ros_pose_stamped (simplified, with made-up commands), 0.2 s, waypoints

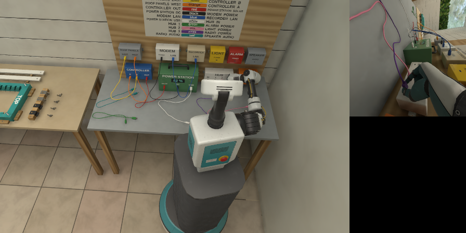R 609 -370 918, 66 -3 -75, 10 99 4, 4, tips 15 34 124, 15 61 126, 7 45 63, -10 43 56, -22 41 51. Base. Camera -541 298 2168, 59 -13 -80, -21 -98 1
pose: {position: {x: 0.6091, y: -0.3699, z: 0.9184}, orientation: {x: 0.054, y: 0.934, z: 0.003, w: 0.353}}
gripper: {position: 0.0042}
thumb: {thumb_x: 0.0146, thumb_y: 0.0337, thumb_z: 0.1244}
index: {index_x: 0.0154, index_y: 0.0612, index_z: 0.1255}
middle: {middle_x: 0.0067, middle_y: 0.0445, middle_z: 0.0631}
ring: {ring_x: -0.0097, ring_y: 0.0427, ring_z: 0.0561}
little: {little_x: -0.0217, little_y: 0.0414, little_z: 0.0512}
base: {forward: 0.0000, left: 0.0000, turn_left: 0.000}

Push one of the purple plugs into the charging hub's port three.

pose: {position: {x: 0.6129, y: -0.3716, z: 0.9195}, orientation: {x: 0.045, y: 0.935, z: 0.002, w: 0.352}}
gripper: {position: 0.0000}
thumb: {thumb_x: 0.0150, thumb_y: 0.0425, thumb_z: 0.1220}
index: {index_x: 0.0166, index_y: 0.0530, index_z: 0.1232}
middle: {middle_x: 0.0066, middle_y: 0.0444, middle_z: 0.0631}
ring: {ring_x: -0.0098, ring_y: 0.0423, ring_z: 0.0562}
little: {little_x: -0.0213, little_y: 0.0410, little_z: 0.0516}
base: {forward: 0.0000, left: 0.0001, turn_left: 0.000}
